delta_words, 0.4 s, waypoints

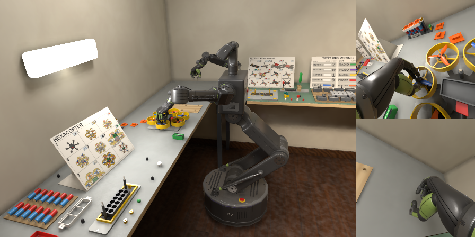R 111 581 2210, -1 100 0, -78 -1 63, 11, tips 17 29 106, 18 65 108, 6 44 74, -10 40 66, -21 39 59. L -162 707 1622, -5 100 -1, 94 6 35, 17, tips 15 -31 124, 24 -63 125, 6 -63 125, -10 -41 64, -21 -40 58. Base. Camera 1590, -3 39 92, 100 8 0

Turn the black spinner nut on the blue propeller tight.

R left 1 away 1 tipaway 0 close 1t500500500i499500500m500500499r500500500l500500500 L down 1 away 3 tipnear 1 ccw 41 open 1t500500500i500500500m500500500r500500502l500501501 B500500500
